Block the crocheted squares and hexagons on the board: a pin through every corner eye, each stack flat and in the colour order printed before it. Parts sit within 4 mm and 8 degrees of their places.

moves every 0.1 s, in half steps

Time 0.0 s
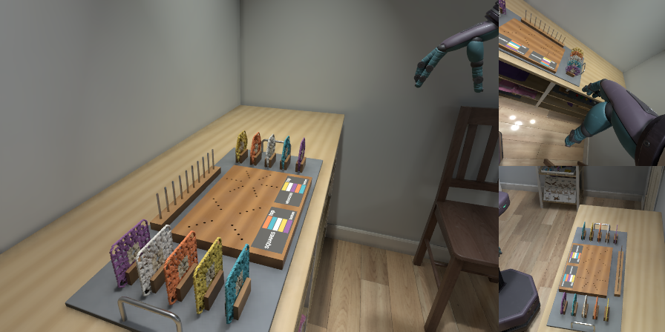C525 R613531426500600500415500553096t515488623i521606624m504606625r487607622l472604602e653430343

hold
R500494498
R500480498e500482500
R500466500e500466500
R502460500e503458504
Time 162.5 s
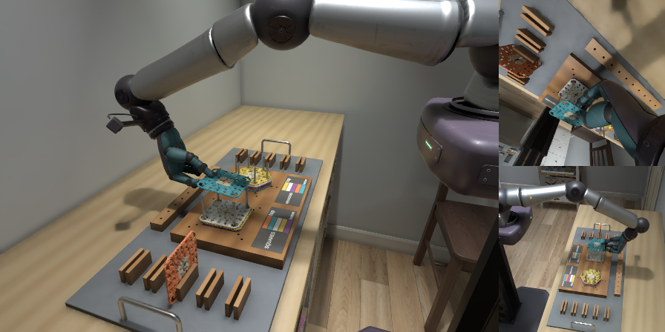C525 R477575392591526469475596509000t514538624i524553626m506554625r490543556l478542551e513497381

hold
R504510499502500500500
R504520497504502501500
R504526497
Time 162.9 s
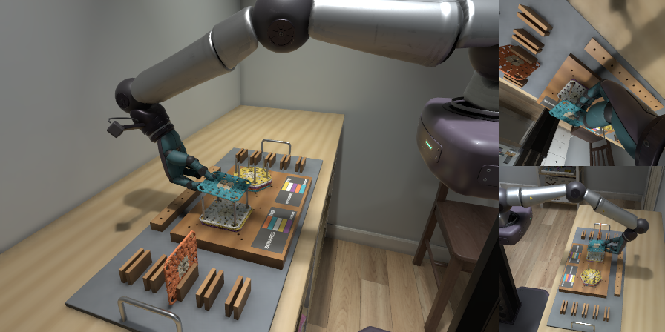C525 R477576392591527469475596510000t514538624i524553626m506554625r490543556l478542551e513498381

R502526500
R504526499500500500500
R504528501
R504528501501500504500
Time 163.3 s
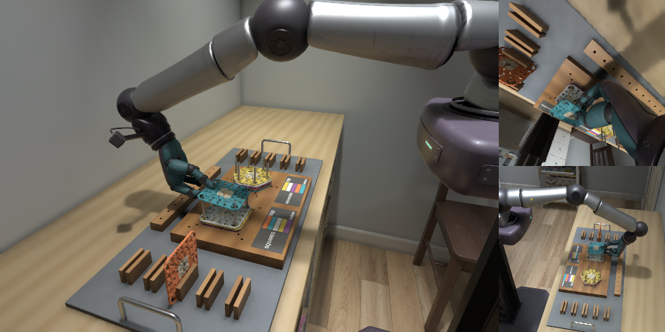C525 R477582392591527469475596511000t514538624i524553626m506554625r490543556l478542551e513502381

R502528502503500508500
R504526499504500512500
R502522500504500512500e497494484
R504516501
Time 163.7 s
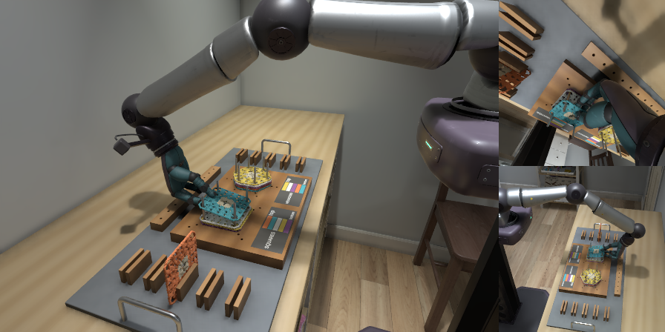C525 R477587392589533469470594513000t514538624i524553626m506554625r490543556l478542551e513501380

hold
hold
hold
R504496499505500515500t501512496i499495498m500495498
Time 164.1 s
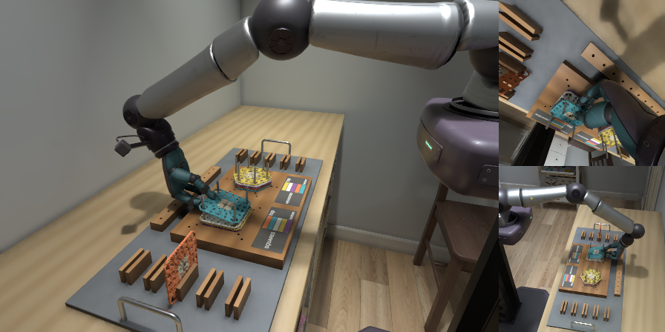C525 R477588392589534469469594513000t514538624i524553626m506553625r490543556l478542551e513501379

R508494499509498531500t500504498i500498499m500498499
R508490499513498542500t500499500i500501500m500501500
R504492501513498544500t500497500i500503500m500503500
R489498508513500544500t500495500i500505500m500505500
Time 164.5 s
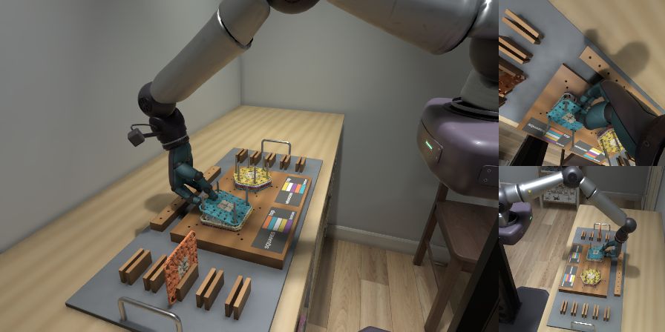C525 R477588392578557473447582520005t514535624i524555626m506556625r490543556l478542551e515484371

R477504510513500544500t500494500i500508500m500506500r500500503l500498504
R489506506513500544500t501497500i500506500r500499504l500499503
R508504499513498544500t501500500i500503500r500498507l501498505
R521502495513498542500r500499504l501500503
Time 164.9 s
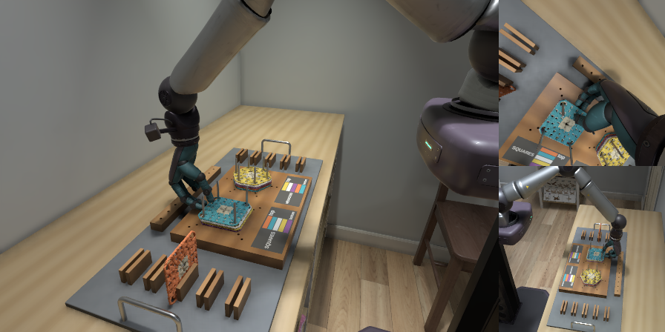C525 R475590392560577479427564525015t515532624i524562626m506561625r490541562l478540555e519472367

R520496497512500539500i500499500r499500503l500500503e529442477
R504482501510500527500r500500502l500500502e522460484
R489466506507500517500r500500502e518468489
R487442506507500519500r500500502l500500501
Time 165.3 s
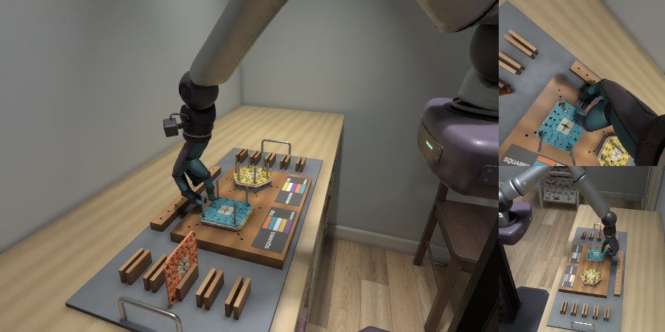C525 R474587393547587484418549528014t515532624i524561626m506561625r490541564l478540558e524463364

R494426503510500527500l500500501
R502420488516500534500r500499501
R505428467520500535500
R505452432522498535500
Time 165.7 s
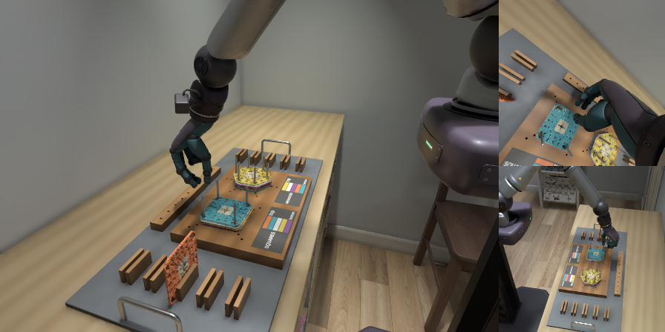C525 R473574390528596493410529532014t515532624i524561626m506561625r490540566l478540559e533450360

R505476404524498535500l501499501
R506492388522498535500
R507498381518498536500
R508500383510498537500
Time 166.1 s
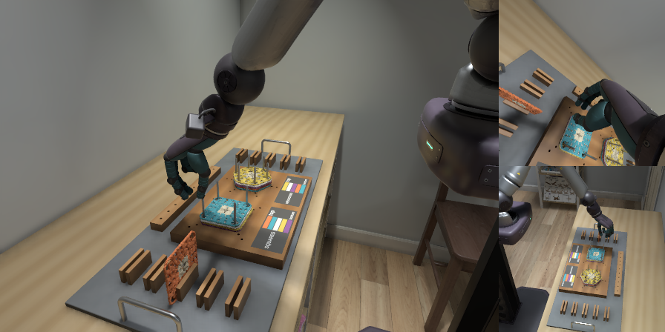C525 R473572370507600506406504533014t515532624i524561626m506561625r490540566l479539560e542447342

R508502385504498538500
R508502385500498540500e530510445
R507506390500498538500e525520441
R506520414501498530500e511534444
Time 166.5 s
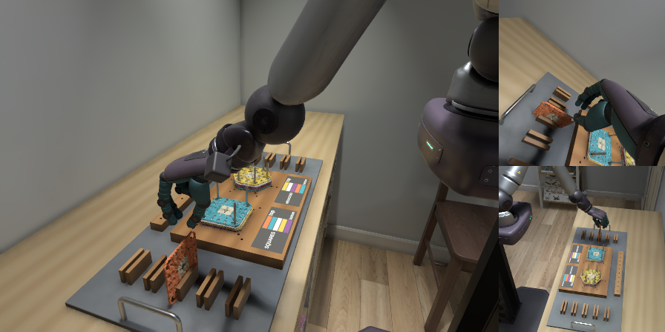C525 R472573350483598507407482532014t515532624i524561626m506561625r490540566l479539560e548449330

R505538442501498520500e496546450
R504546473502500510500e483546468
R502544489
R502528498
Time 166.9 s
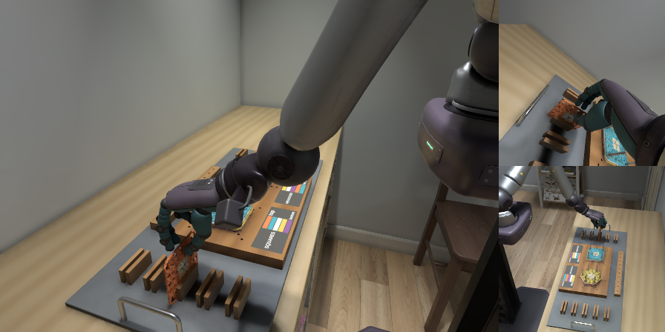C525 R472580344477597508408476532014t515532624i524561626m506561625r490540566l479539560e546457323

hold
R502502502
hold
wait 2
Rt500504500i500494500m500495500
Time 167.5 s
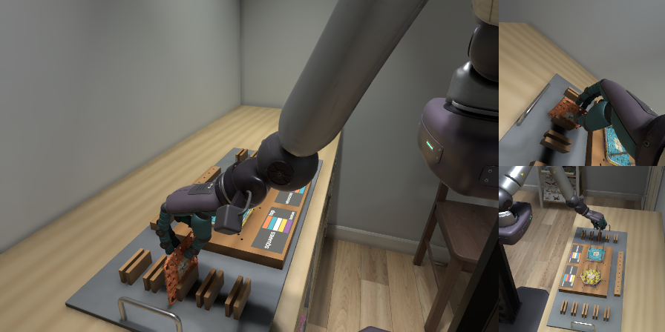C525 R472582344477597508408476532014t515532624i524561626m506561625r490540566l479539560e545458323

hold
Rt500504500i500494500m500495500
Rt500504500i500494500m500495500
Rt500504500m500495500
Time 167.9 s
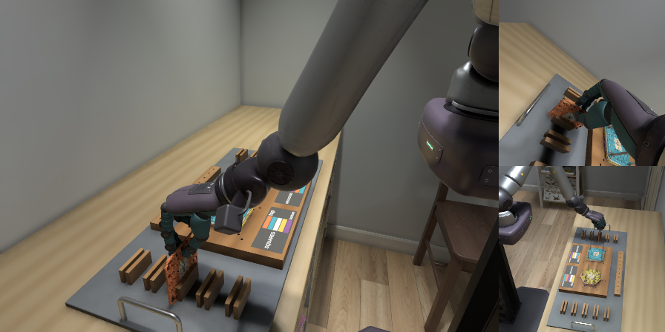C525 R472582344477597508408476532003t515536625i525554626m506555626r490540566l479539560e545458323

Rt500501500i499497499m500499500
Rt500507498i498495498m500498498r500500499l500500499
Rt501514495i498493497m500495497r500500497l500500497
R502496502t502518493i498491496m499493496l501500497
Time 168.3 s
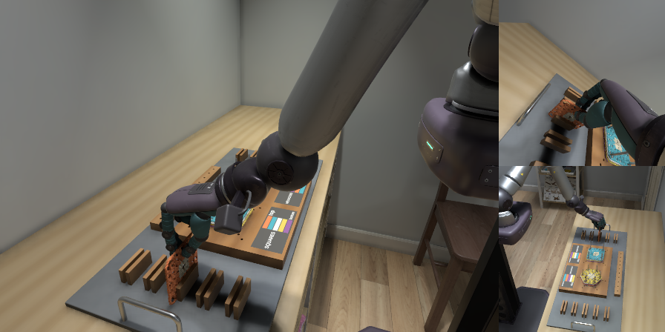C525 R472582344477597508408476532001t515537624i524553626m506554625r490540565l479539558e545458323

R502478502r500500497l501501497
R502456502i497489496m499492496r500500497l501501497
R502432502r500500497
R502414502r500500497l500500498
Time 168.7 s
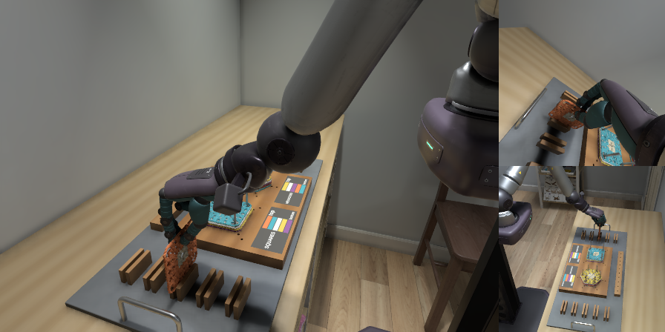C525 R472574345477597508408476532000t515538624i524552626m506553625r490540560l479540554e549454323

R502394502
R503384504500500498500i498490496r500501497l500500498
R503402516496500488500
R502430528492500477500
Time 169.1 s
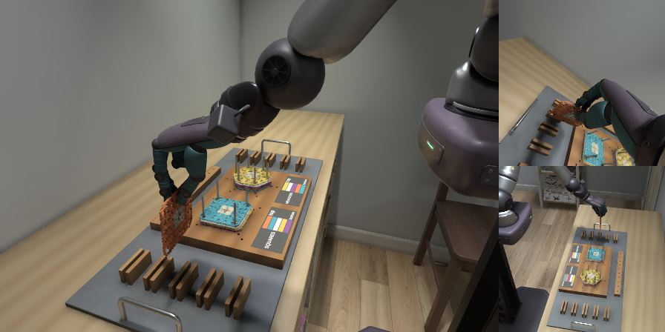C525 R473556346481598507408480532000t515538624i525552626m506553625r490541557l479540552e562443324

R500468538489500467500r499501499l500501499e531534440
R496492541486498464500e493544457
R500512551487500459500e458536491
R501518555485500458500m500493497r500502499l500501499e439530510
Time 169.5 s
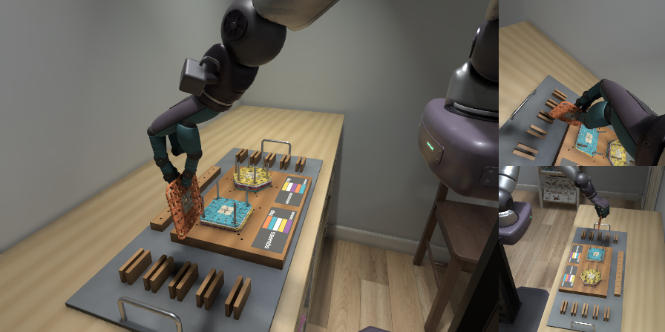C525 R473554352501600500405500532000t515538624i525551626m506553625r490541557l478541551e563449317

R503520554485500456500e430528521
R502520552485500456500
R502522552485500456500
R502522552485500456500
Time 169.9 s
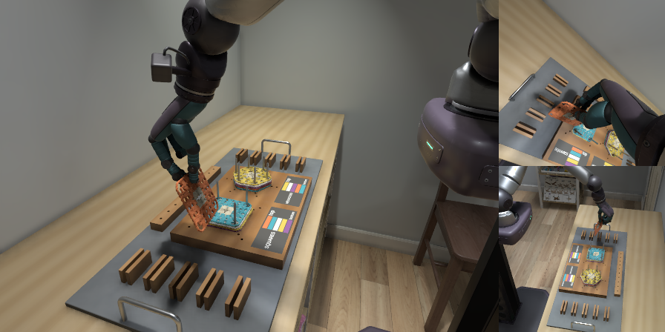C525 R474558361527596491409529531000t515538624i525551626m506554625r490543556l478542551e550454322

R502522552485500458500
R502522550485502458500t503518493m499492496
R502522550485502458500
R502522550487500456500
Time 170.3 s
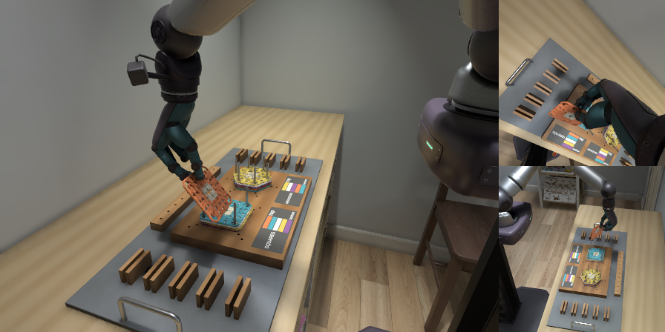C525 R475562371554582481423557527000t515538624i525551626m506554625r490543556l478542551e536461332

R502522552485500456500e425566565
R502524552485500458500
R504526550485500458500
R504526550485500458500
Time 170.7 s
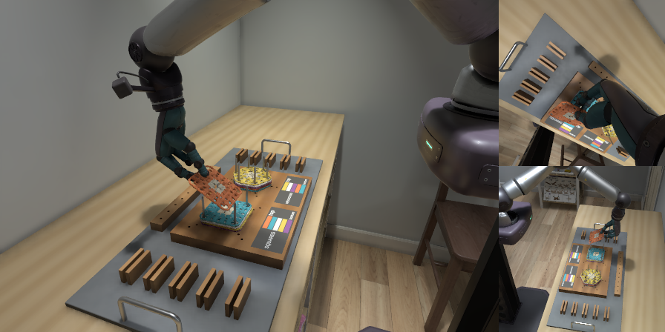C525 R476566379574563475441578521000t515538624i525551626m506554625r490543556l478542551e524473344

R504524550485500458500
R504524550485500458500
R504524548485500458500
R505526546485500460500
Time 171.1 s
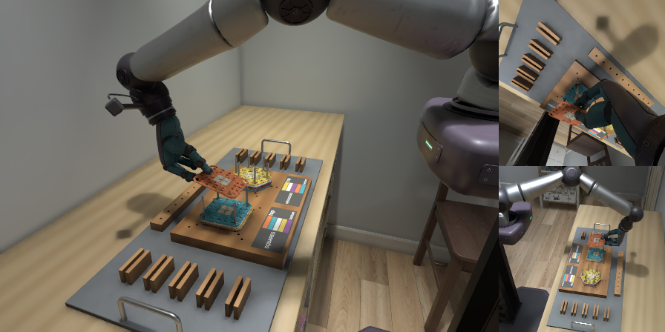C525 R476570388587539470464592513000t515538624i525551626m506554625r490543556l478542551e515488361

R506530538489500469500
R506532525493500479500
R506522511
hold
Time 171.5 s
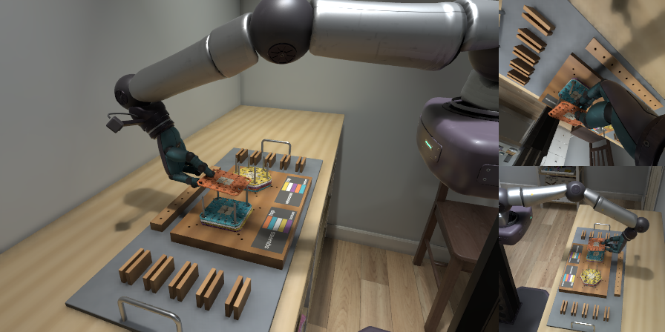C525 R477574392591526469475597509000t515538624i525551626m506554625r490543556l478542551e513502373

hold
hold
R502510500510502498500t504518493i496490496
R500522500520502497500
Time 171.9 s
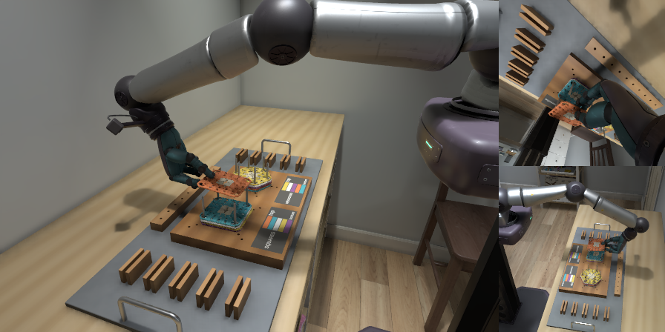C525 R477575392591526469476596512000t515538624i525552626m506554625r490543556l478542551e513502373

R500528500518500497500
R502528500510500498500
R504528501
R504528501
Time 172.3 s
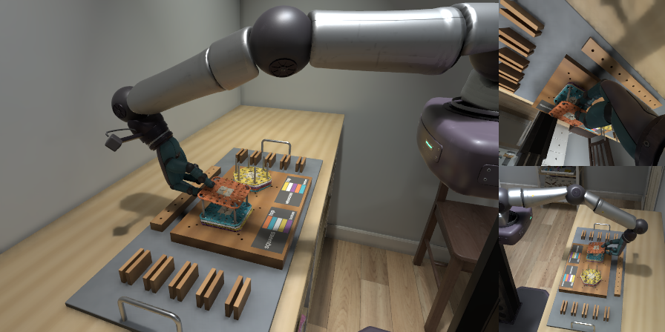C525 R477581392592527471477596518000t515538624i524552626m506553625r490543556l478542551e512506372

R504532501503500508500
R504534501504500514500e500500476
R504524499504500514500
hold
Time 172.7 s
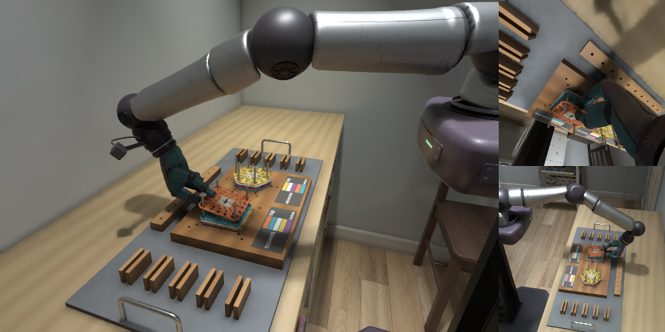C525 R477586391590533471472594520000t515538624i524552626m506553625r490543556l478542551e512507369

R502504502
hold
hold
R504494499503498516500t503514495i498492497m500495497
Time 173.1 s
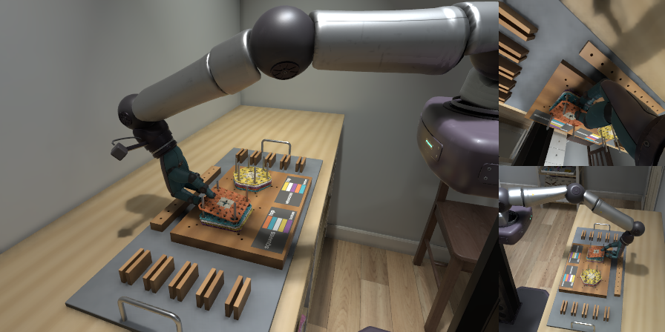C525 R477587392590534472471593520000t515538624i524552626m506553625r490543556l478542551e512506369

R508492499505498532500t501505499i499497499m500498499
R508488499509496543500t500499500i500501500m500501500
R506492501509496545500t500497500i500503500m500503500
R491498508509496545500t500495500i500506500m500505500
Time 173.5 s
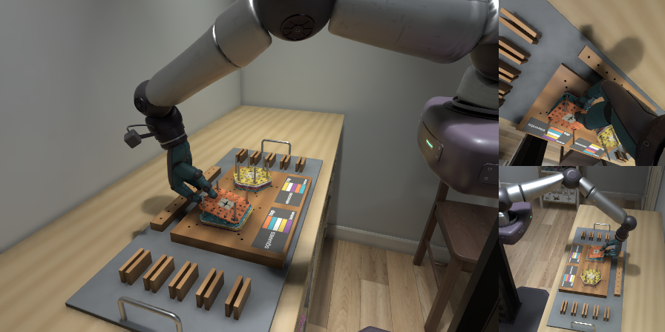C525 R477587391579557475448582524005t515535624i524554626m506556625r490543556l478542551e514493358

R480504511509498545500t500494500i501510499m500506500r500498504l500499504
R489506508509498545500t500497500i499507499r500499503l500499503e522450460
R508504499509498545500t500501500r500498506l501498505e529440455
R521500495509496543500t500502500i499500500r500500504l500500503e532436458
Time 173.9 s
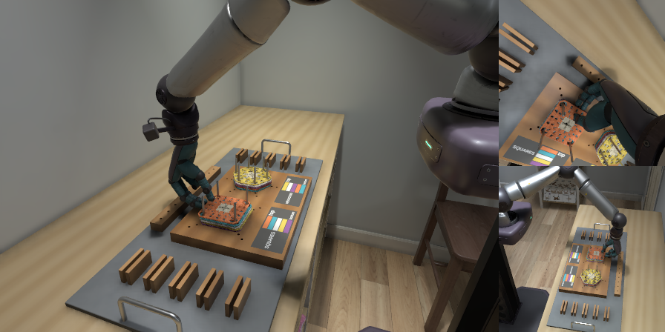C525 R474589393563575479430566527015t515531624i524562625m506561625r490541560l478540554e518483350

R520494497508498539500t500501500r500500504l500500503e530438473
R505484503506498527500r500500502
R491470508505500517500r500500502l501500502
R487450506505500517500r500500502
